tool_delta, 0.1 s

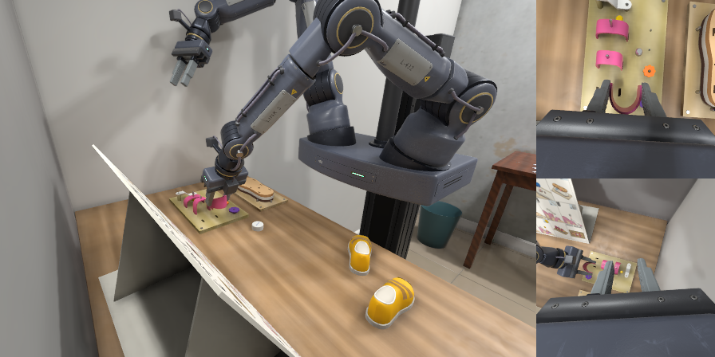R -255 18 805, -31 82 -49, -84 0 54, 35. L -138 330 674, -31 86 40, 79 0 61, 45. Base. Camera 1173, 1 37 93, 100 -2 0

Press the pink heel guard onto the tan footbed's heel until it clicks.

R500500500 L512550490500500500497
